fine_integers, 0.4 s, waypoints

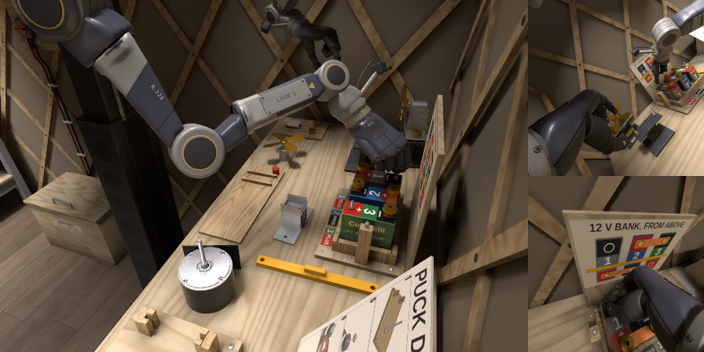R 588 64 147, 30 35 -89, 77 -64 1, 6, tips 16 32 124, 15 61 125, 7 45 63, -10 43 56, -22 42 51. L 364 347 260, 48 -21 -85, -78 35 -52, 31, tips 15 -15 125, 15 -78 125, 6 -43 74, -10 -41 66, -22 -39 59. Base. Camera 579 -625 574, -34 75 -57, 92 38 -5
58833,6395,14737,-25994,-12210,-6435,605,1552,3217,12438,1540,6145,12505,674,4501,6286,-998,4311,5574,-2185,4167,5071,36432,34687,25979,-15106,23196,-6523,3060,1517,-1511,12456,1499,-7818,12548,611,-4326,7416,-985,-4059,6566,-2161,-3870,5941,0,0,0

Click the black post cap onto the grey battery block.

58776,6322,13972,-25992,-12218,-6436,0,1696,4639,12026,1731,4815,12044,671,4505,6282,-1011,4338,5562,-2147,4167,5065,36412,34649,25998,-15096,23188,-6512,3035,1513,-1460,12457,1496,-7798,12546,612,-4378,7358,-989,-4069,6492,-2127,-3876,5862,7,3,3
